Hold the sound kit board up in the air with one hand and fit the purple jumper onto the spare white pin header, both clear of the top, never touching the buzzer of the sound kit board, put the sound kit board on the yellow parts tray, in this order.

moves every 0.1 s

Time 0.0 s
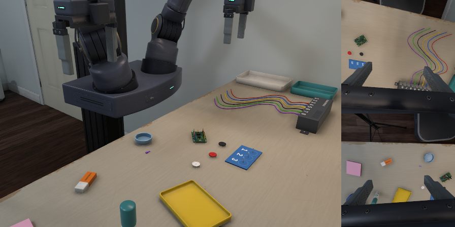C524 R461541394500600500551500586110e427465463 L549540475500600500552500586110e529470550

R500499501500500500488 L500499501500500500483
R500499502500501500500 L497501499500499500500
R500499502500504500477 L494505496500497500466
R499499502501507500500 L487511490500493500500
R499499501501511500487 L480517483500489500461
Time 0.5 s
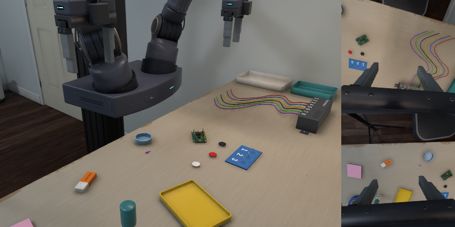C524 R460541395500600501557499582080e427465463 L546543472500600500546500589076e528471548

R499499501502515500500 L473522476500485500500
R500499502502518500488 L468526471499482500473
R500499502502519501500 L465529468499481500500
R500499502503520501500 L463529467500481500480
R500499502503520501500 L464528467500480500500
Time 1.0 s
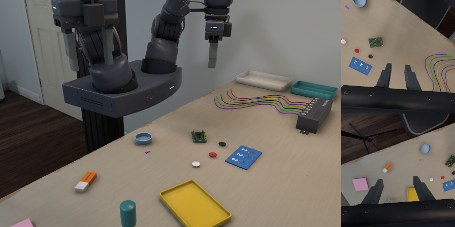C524 R461541395500600506581497559064e428465461 L529557456500600501515499599024e523475532

R499499502503521501500 L463529466499480500491
R499499502502521502500 L463530466499480500500
R499499502502520502500 L464529467499480500500
R500499503502520502500 L463530466499480500500
R500499503503520502500 L465529467499480500500
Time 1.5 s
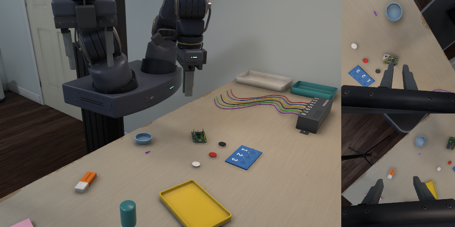C524 R460541395499600510597498526064e428465459 L511573437500600500479500598019e511486513

R500499502502518501500 L465529468500480500500
R500499501502515501500 L465530468500480500500
R500499502501512501500 L465532469499481500500
R500499502501509501500 L467536470499480500500
R500499502501505501500 L472535474499482500500
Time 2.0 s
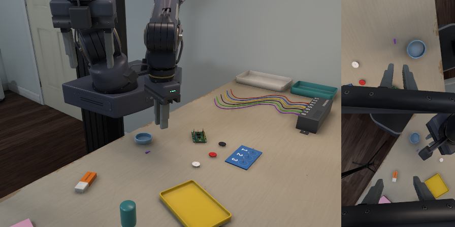C524 R460541395500599513600500503064e429466458 L494590421500600501447499584019e498505497

L477532479499484500500
L483526485499488500500
L490518491499492500500
L495509496499495500500
L498503499
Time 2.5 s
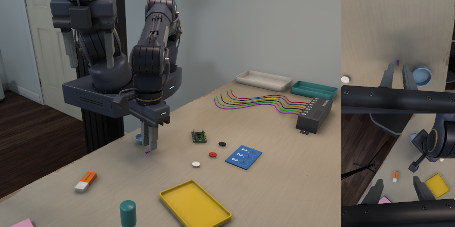C524 R461541395499599513600500502064e429466458 L487600414500600500433500574019e492521490

hold
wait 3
R499499502
R499498503 L500498502
hold
hold
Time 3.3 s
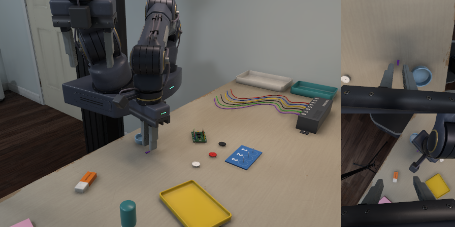C524 R460540396499599513600500502064e429466458 L487600414500600500433500574019e492521490

hold
L499500502500500500497
L499502502
L500504501
L500505500500501500500
L500505500
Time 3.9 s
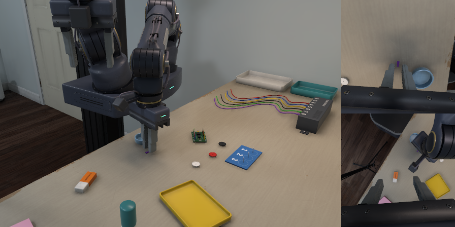C524 R460540396499599513600500502064e429466458 L487602414500600500434500575016e492522490

L500505501
L500503502
L500502502500500500497
L499501501
L499502501
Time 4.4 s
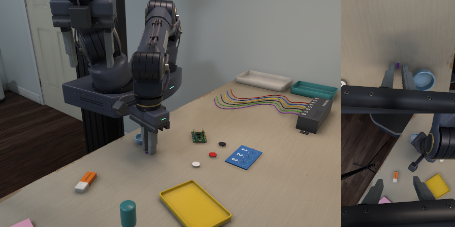C524 R460540396499599513600500502064e429466458 L487604414500600500434500575016e492523490

hold
L500499502
hold
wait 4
L499499501500500500488
hold
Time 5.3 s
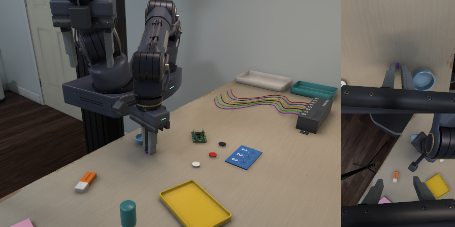C524 R460540396499599513600500502064e429466458 L487604414500600500434500575013e492523490

hold
hold
hold
hold
L501497502499502500500
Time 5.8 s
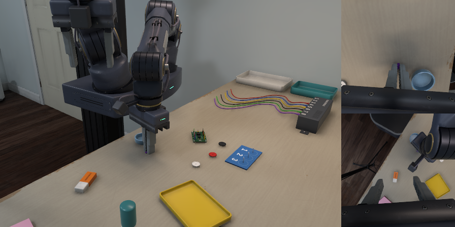C524 R460540396499599513600500502064e429466458 L487604414500600501434499575005e492523490

L502494502499504501500
L504488504499506502500
L508482506498510503500
R502501503 L513477508497514503500
R505504505 L518475511496517504500
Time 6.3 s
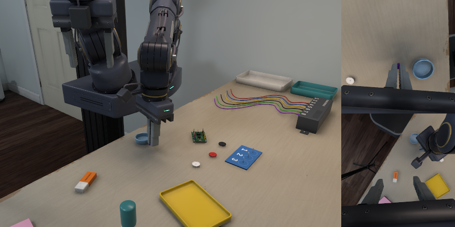C524 R460540396499599513600500502064e429466458 L490598416497600498443500582005e496514492

R512509508 L522477514496518504500
R519515512 L528479516496520505500
R528521517 L530483517496520504500
R534526521 L531486517495519504500
R539530523 L530487518494519504500
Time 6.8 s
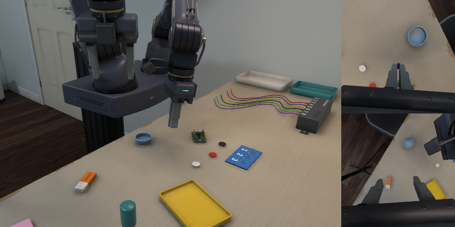C524 R472550402499599513600501502064e430466456 L504588423487599492476504597005e511501501

R542532525 L532488519494520504500
R543531525 L532489519494520504500
R542530525 L531490517494519503500
R542531525 L532490518493519503500
R541532525 L531491518493518503500
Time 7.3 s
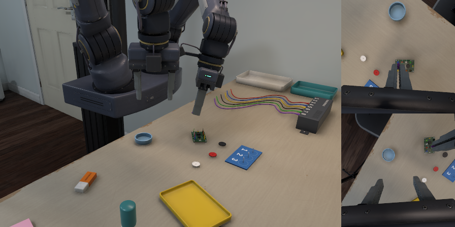C524 R493566414499599513600501502064e439469447 L520582432478597487510515598005e529495512

R541532525 L532491519492518503500
R541533524 L531490518492519502500
R539534523 L532489518492519502500
R536536521 L531489518492518502500
R531535519 L530489517491517502500
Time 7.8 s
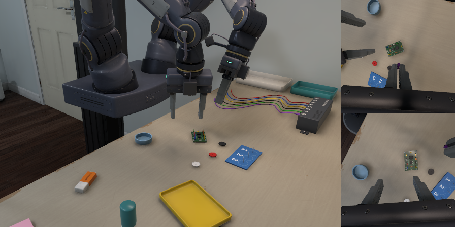C524 R514585426499599514600501502064e456477436 L537578441469593482540530587005e543494524

R525531515 L525490515492515502500
R517525510 L519492512494512501500
R511518507 L513494509496508501500
R505510504 L506496505498504500500
L502498503499502500500
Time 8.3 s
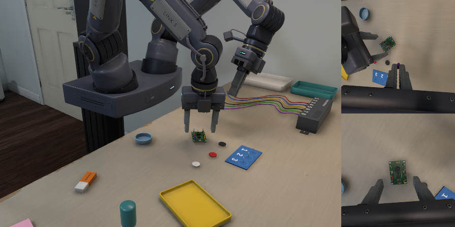C524 R522596431499599513600501502064e468483433 L546574446463591480554539574005e550495531

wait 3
R500499501
hold
hold
L499499500
hold
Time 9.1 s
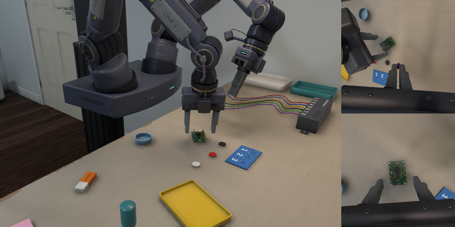C524 R522597431499599513600500502064e468483433 L546574446463591480555539574005e550495531

hold
hold
R499502501500500500493
R499506501500500500490e502506494
R499512501
R500514501
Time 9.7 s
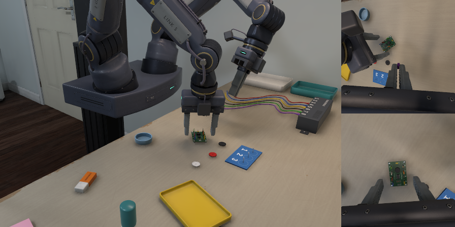C524 R522599431499599514600500502064e468485431 L546574446463591480555539574005e550495531

R500512501
R500507501
R499503501
R499501501
hold
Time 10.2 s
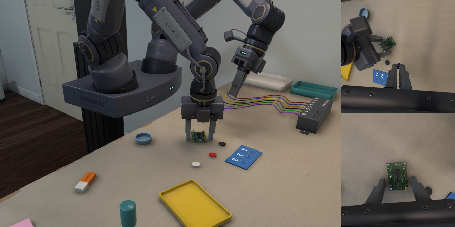C524 R522603431499599514600500502054e470486430 L546574446463591480555539574005e550495531

hold
R500499501500500500460
R500499501500500500460
R500499501500500500460
hold
R500499501500500500460
R500499501500500500460
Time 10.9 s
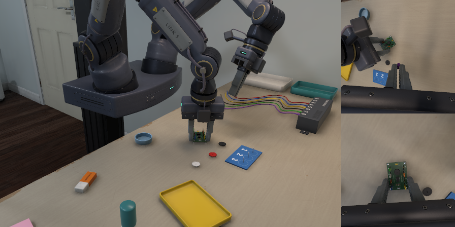C524 R522603431499599514600501502039e471487430 L546574446463591480555539574005e550495531

hold
hold
R499498501499499499500
R499497500500497499500
R499493500500493498500
R498490499500489497500
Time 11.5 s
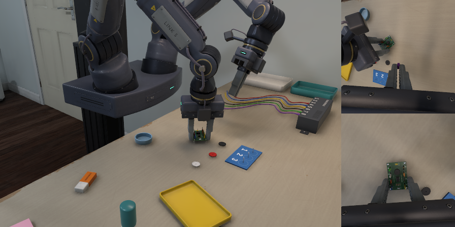C524 R522602431500599514600498509039e469486430 L546574446463591480555539574005e550495531

R497487498500485496500
R495485497501483496500
R494484496501481495500 L498499501
R493485494501480494500 L497499499498502500500
R492487493500480494500 L494498496496505500500
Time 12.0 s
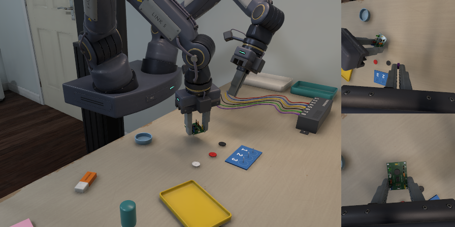C524 R520595429504599515592490537039e461484429 L545574446463590479556540573005e550495531

R491488492500481495500 L490497493494508500500
R490489491500481495500 L486495490491510500500
R490490490500480494500 L483494487489512500500
R489491490499480494500 L481493485488514499500
R489491490499480494500 L480492484487515499500
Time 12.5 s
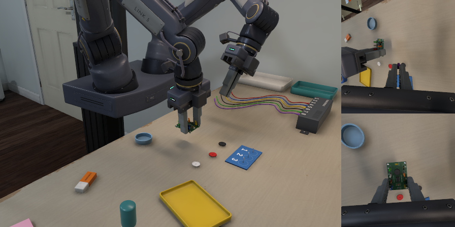C524 R515590423508598517572482567039e451482428 L538572440459587473568549554005e551497530

R489492490499481494500 L480491485486515499500e506509498
R488493489499480494500 L479491484485515499500
R488493489498480494500 L479491485485515498500
R488493489498481494500 L480490485486515498500
R489494490498481494500 L481490485486514498500
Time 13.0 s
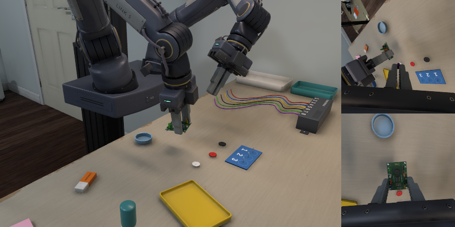C524 R509587417513597519543477587039e443482428 L528568431453581464580556521005e553501528

R488494489498480494500e484504496 L480491484485514497500
R488494489498480494500 L479491484484514497500
R487494489498481493500 L478491484484514497500
R488494489498481493500 L480491484484513497500
R488494489498481493500 L480491485484512496500
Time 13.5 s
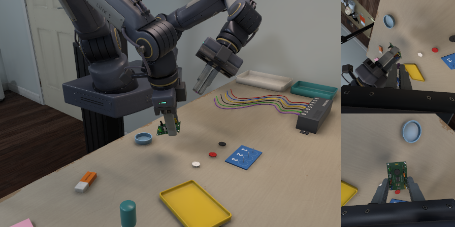C524 R503584410518596521505478597039e435483427 L517563421447572455584551482005e554505525

R489495489497481494500 L480492485484512495500
R488495489497481493500 L479492484484512495500
R488494489497481493500 L480493484484512496500
R488494489497481493500 L480494484484511495500
R489493490496481493500 L479495484483511495500
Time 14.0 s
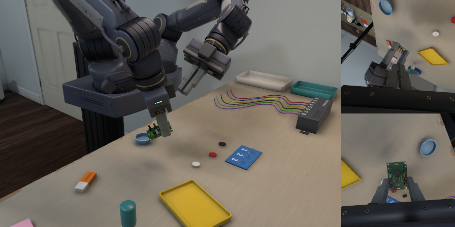C524 R497581404522595523469484594039e429484427 L507560412443563448581534452005e553510520

R489493490496481493500 L479496484483511494500
R488493490496481493500 L481499484484510494500
R489493490496481493500 L481501484484509494500
R489493490497483493500 L480504484484509495500
R490493492497485494500 L480506485486508496500
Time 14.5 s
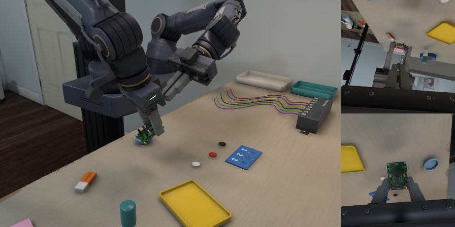C524 R492578399526593525442494581039e423486427 L498560404439554442574512434005e552519514

R492494494497488495500 L482509485489506496500
R495496496498491496500 L483510486492504497500
R497497498499495498500 L485512487495502498500
L487511490
R500499501499499500500 L492507494
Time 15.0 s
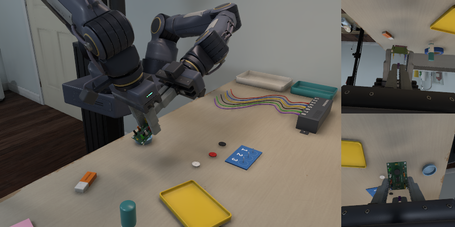C524 R490577396527593526431500573039e420487427 L489567396438550440569500428005e547527507

R500499502 L496504497
hold
L498500501
hold
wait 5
L501498502
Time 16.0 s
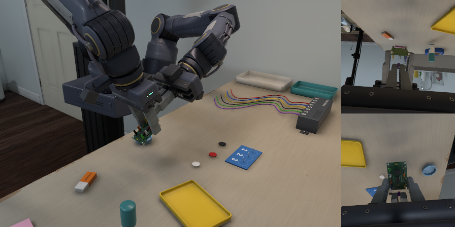C524 R490577396527593526431500572039e420487427 L488568395438550440569500428005e546528506

hold
hold
hold
L500501501
L500503502499501500500
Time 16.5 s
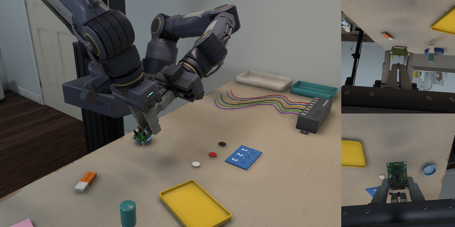C524 R490577396527593526431500572039e420487427 L489568395438550440569500428005e546528506

L501504502
L501503503
L501502503
hold
L501501502
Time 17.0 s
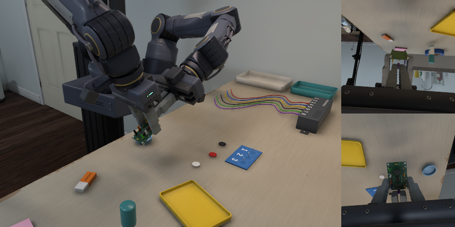C524 R490577396527593526431500572039e420487427 L489569396437549440569500427005e547529506

L501501502
L501502502
hold
hold
L500500502
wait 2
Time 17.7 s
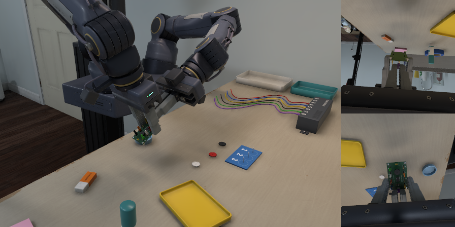C524 R490577396527593526431500572039e420487427 L489570396437549440569500428005e547530507

L500500502
L501501502
L501502503
L501503503
L501503503
L501502502
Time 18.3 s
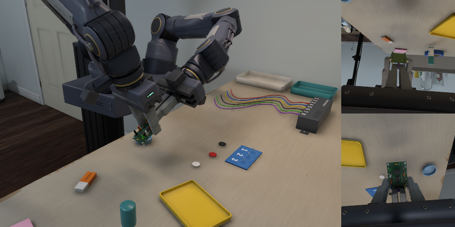C524 R490577397527593526431500572039e421487427 L490571397437549440569500428005e548531507

hold
hold
L500500502
L499498501
hold
L499497501
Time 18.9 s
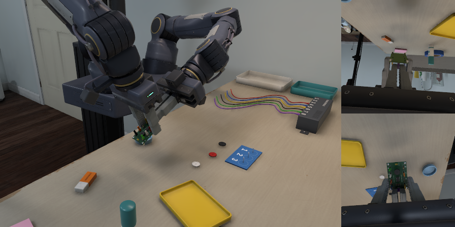C524 R490577396527593526431500572039e420487427 L490571397437549440569500428005e548530507

L499498501
L499498501
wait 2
L500499502
L500500502500500500510
L500500502500500500506
hold
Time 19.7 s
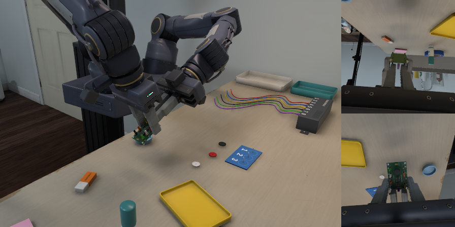C524 R490577396527593526431500572039e420487427 L490571397437550440569500428015e548530507

hold
hold
hold
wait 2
L502497503
R500500500 L505494506
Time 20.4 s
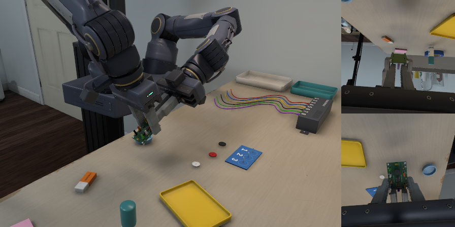C524 R490577396527593526431500572039e420487427 L490571397437550440569500427011e548530507

R504502496499500501500 L511490509
R509504491497500503500 L517487512
R517509481493499506500 L525486513
R524512472490498508500e526519477 L527486513
R530515464489498510500e535524473 L524489509
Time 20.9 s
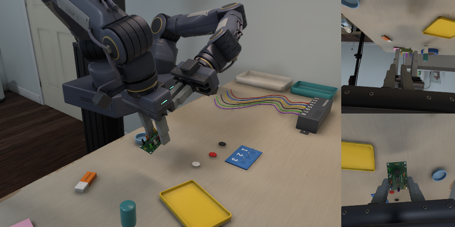C524 R496580389520596519429501571039e427492421 L500565402437549440569500428011e554527514

R532516460488498512500e544525474 L516493506
R534519460487498513500e551526477 L508496503
R533523461486498513500e553529481 L503498502
R527526466487498512500
R520527473488498510500
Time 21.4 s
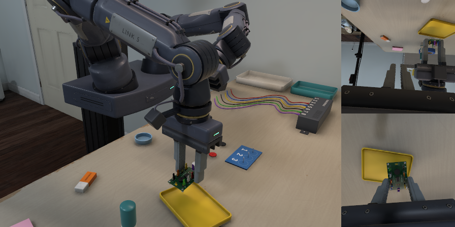C524 R512591369499600499427500568039e451506411 L504564403437550440569500428011e556526516

R512523483491498507500
R506516491494499505500
R501507497
hold
R499500501
